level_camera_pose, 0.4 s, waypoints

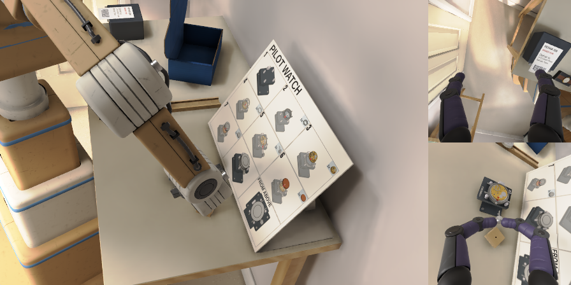R 17 752 625, -7 71 70, 85 -33 42, 6, tips 0 -12 129, 0 10 130. L -355 609 1492, 0 100 0, 59 0 -80, 126, tips 0 75 146, 0 -74 147. Base. Camera 1693, 6 71 70, 100 -8 0
R504688406493571570585467542006t500500500i500500500 L411652623500600500559500420126t500500500i500500500 B500500500

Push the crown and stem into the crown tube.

R503693407482553583595486529000t500516489i500475480
